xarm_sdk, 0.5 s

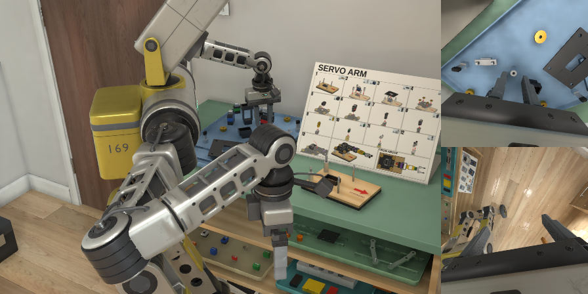R 220 -409 249, 0 0 -100, 0 -100 0, 110. L 341 499 69, 0 0 -100, -99 -11 0, 31. Base. Camera 90 -1194 876, 5 88 -46, 99 -9 -6
right.set_servo_cartesian([219.7, -409.1, 249.3, -180.0, 0.0, 0.0])
right.set_gripper_position(850)
left.set_servo_cartesian([340.9, 499.3, 68.5, -179.8, -0.1, -83.9])
left.set_gripper_position(239)
base.move(0.0, 0.0, 0.0)

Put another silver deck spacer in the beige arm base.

left.set_servo_cartesian([343.7, 498.2, 46.6, -180.3, -0.1, -84.4])
